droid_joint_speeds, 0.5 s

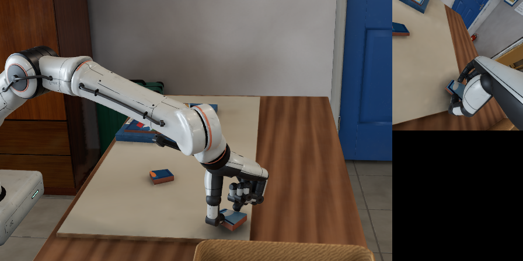R joints 23 48 55 13 87 -117, 768 -154 35, 0 0 -100, 53 85 0, 27, tips 23 32 156, 24 96 156, 9 64 90, -14 60 80, -31 59 72. Torso joints 385. Base. Camera 857 -1289 697, -13 92 -37, 99 13 -3

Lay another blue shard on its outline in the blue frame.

[0.00, -0.04, -0.20, -0.14, 0.25, 0.05, 0.91, 0.000, 0.000, 0.000, 0.000, 0.000, 0.000, 0.000, 0.000, 0.000, 0.000, 0.000, 0.000, 0.000, 0.000, 0.000, 0.000, 0.000, 0.000, 0.000]
